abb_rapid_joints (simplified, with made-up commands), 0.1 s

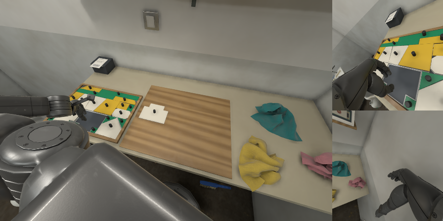R joints 159 58 -103 75 -95 115 -145, 347 -464 623, 1 0 -100, 87 -50 0, 96, tips 15 -12 123, 21 106 124, 4 106 125, -13 107 122, -28 104 102. L joints 63 123 -108 126 24 -49 107, 142 601 68, -1 4 -100, -41 -91 -3, 26, tips 15 -26 125, 23 -67 125, 7 -68 126, -10 -41 64, -22 -40 57. Torso joints 366. Base. Head 33 52. Camera 52 41 601, 51 34 -79, 55 -84 0
T_ROB_R: MoveAbsJ [158.9,58.0,-103.3,75.2,-94.8,115.2,-145.1], v10, fine, tool0;
T_ROB_R: g_MoveTo 96.0;
T_ROB_R: Set_thumb [14.9,-12.0,123.1];
T_ROB_R: Set_index [21.1,105.6,124.2];
T_ROB_R: Set_middle [3.9,106.3,125.3];
T_ROB_R: Set_ring [-12.5,106.7,121.6];
T_ROB_R: Set_little [-28.1,104.4,102.2];
T_ROB_L: MoveAbsJ [63.3,122.6,-108.3,125.8,24.3,-49.3,106.6], v10, fine, tool0;
T_ROB_L: g_MoveTo 26.3;
T_ROB_L: Set_thumb [14.8,-25.9,124.5];
T_ROB_L: Set_index [23.5,-66.9,125.3];
T_ROB_L: Set_middle [6.7,-67.5,125.7];
T_ROB_L: Set_ring [-9.7,-40.6,64.2];
T_ROB_L: Set_little [-21.9,-39.6,57.5];
Set_torso [366.2];
Set_base [0.0,0.0,0.0];
Set_head [33.0,52.0];

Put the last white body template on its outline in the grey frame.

T_ROB_L: MoveAbsJ [60.6,119.7,-105.6,128.3,19.9,-41.0,97.5], v300, fine, tool0;
T_ROB_L: g_MoveTo 26.7;
T_ROB_L: Set_thumb [14.9,-26.0,124.5];
T_ROB_L: Set_index [23.5,-67.0,125.3];
T_ROB_L: Set_middle [6.6,-68.4,125.7];
T_ROB_L: Set_ring [-9.7,-40.6,65.4];
T_ROB_L: Set_little [-20.9,-39.6,59.5];
Set_base [-0.1,-0.2,0.0];
